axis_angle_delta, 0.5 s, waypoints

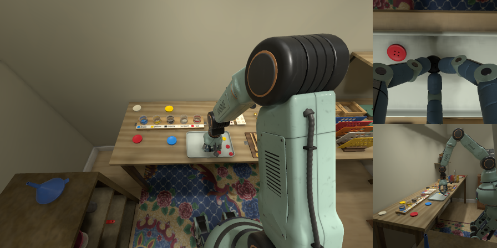R 393 30 51, 0 0 -100, 57 82 0, 11, tips 0 -14 145, 12 7 145, -11 6 145. Base. Camera 47 201 734, 61 -7 -79, -12 -99 0

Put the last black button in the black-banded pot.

position: 8.0 6.7 3.9; rotation: -0.22 -0.97 0.05 0.4; gripper: 0.0; thumb: 0.0 0.5 -0.2; index: -0.7 -0.4 -0.3; middle: 0.7 -0.4 -0.3
